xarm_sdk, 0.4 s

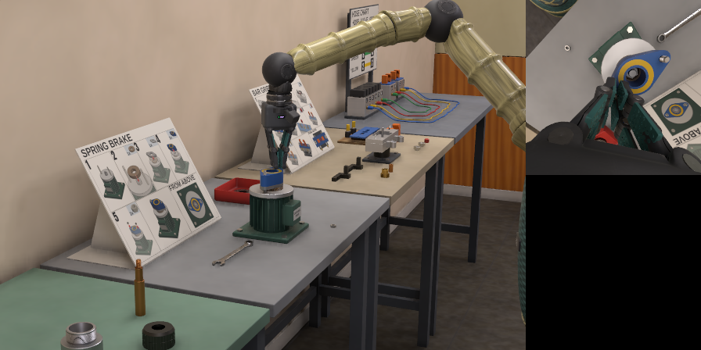R 779 -192 177, 1 0 -100, 92 38 1, 5. Camera 413 1890 680, 18 -95 -25, -98 -19 0
arm.set_servo_cartesian([779.0, -191.8, 177.5, 179.4, 0.1, 112.5])
arm.set_gripper_position(41)

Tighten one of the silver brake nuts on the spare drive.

arm.set_servo_cartesian([778.2, -192.4, 177.2, 179.3, -0.1, 89.2])
arm.set_gripper_position(163)
